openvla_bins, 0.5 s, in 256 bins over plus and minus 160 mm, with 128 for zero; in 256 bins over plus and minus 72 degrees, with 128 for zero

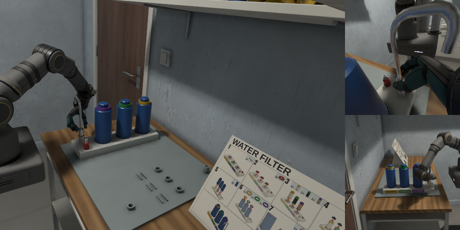R -399 54 1012, 50 84 -22, -68 22 -70, 25, tips 13 21 104, 20 57 105, 6 59 105. Base. Camera 608, 12 -91 -39

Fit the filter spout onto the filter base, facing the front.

128 127 128 128 128 128 51 128 132 128 128 125 128 128 125 128 128 128 128
